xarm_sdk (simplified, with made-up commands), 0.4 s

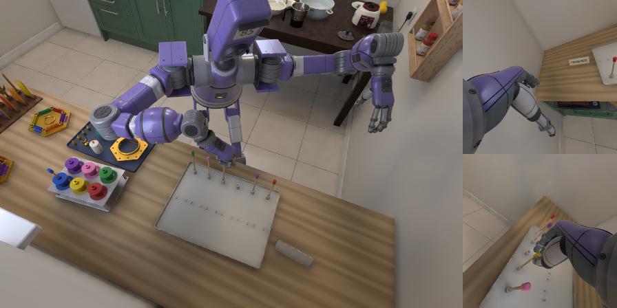R 421 -38 164, 0 0 -100, 45 89 0, 8, tips 15 35 125, 24 59 126, 6 58 126, -10 40 66. L 413 440 354, 0 0 -100, -100 0 0, 96, tips 15 12 123, 21 -106 124, 4 -106 125, -13 -107 122. Base. Camera 904 -128 944, -55 13 -83, 15 99 5
right.set_servo_cartesian([420.6, -38.2, 163.9, -179.9, -0.2, 153.2])
right.set_gripper_position(74)
right.move_thumb(15.4, 34.9, 124.8)
right.move_index(23.7, 58.8, 126.2)
right.move_middle(6.3, 57.7, 125.8)
right.move_ring(-9.9, 40.4, 65.6)
left.set_servo_cartesian([412.6, 440.2, 353.6, -179.9, -0.1, -90.0])
left.set_gripper_position(850)
left.move_thumb(15.0, 12.0, 123.1)
left.move_index(21.1, -105.7, 124.2)
left.move_middle(4.0, -106.2, 125.3)
left.move_ring(-12.5, -106.9, 121.5)
base.move(0.0, 0.0, 0.0)

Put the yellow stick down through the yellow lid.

right.set_servo_cartesian([420.9, -38.4, 159.6, -179.9, -0.1, 153.2])
right.set_gripper_position(0)
right.move_thumb(15.4, 39.5, 123.9)
right.move_index(23.9, 54.0, 125.0)
right.move_middle(6.3, 54.1, 124.7)
right.move_ring(-9.9, 40.4, 64.6)
left.set_servo_cartesian([412.5, 440.3, 353.6, -179.9, -0.1, -90.0])
base.move(0.1, 0.1, 0.0)
